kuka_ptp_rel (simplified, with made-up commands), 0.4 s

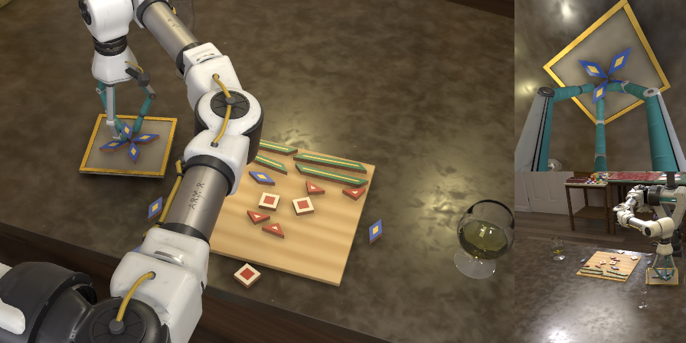R joints 101 -3 -84 54 -93 96 103, 629 162 849, 0 0 -100, -68 73 0, 24, tips 0 -18 200, 16 9 199, -16 9 200. Torso joints 213. Base. Camera -238 -502 1820, 64 28 -72, 40 -92 0

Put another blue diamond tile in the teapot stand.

PTP_REL {A1 -0.05, A2 0.03, A3 -0.03, A4 0.03, A5 -0.02, A6 -0.05, A7 0.00}
GRIP(24.5)
SET_thumb({thumb_x 0.0, thumb_y -5.7, thumb_z 1.3})
SET_index({index_x 3.8, index_y 4.1, index_z 1.6})
SET_middle({middle_x -4.4, middle_y 4.0, middle_z 1.7})
